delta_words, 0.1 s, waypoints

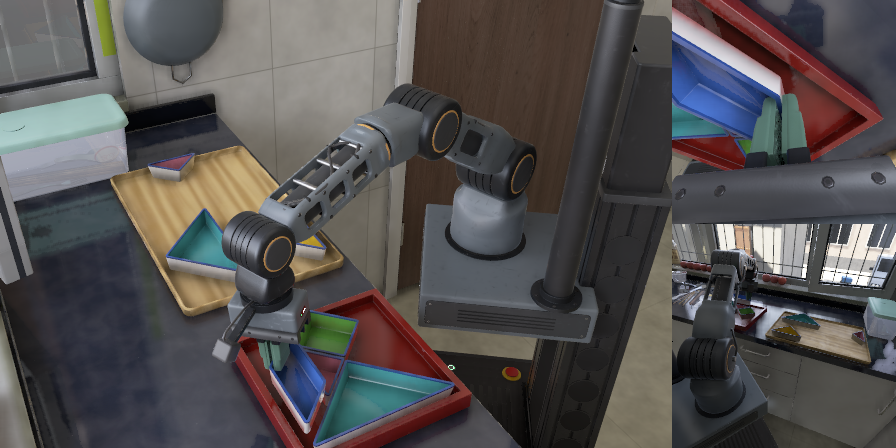R -77 744 749, 8 100 -3, -95 9 28, 3. Base. Camera 827, 0 57 82, 100 -1 0

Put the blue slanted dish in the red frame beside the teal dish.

R right 2 down 23 tipaway 0 close 3 B501500500
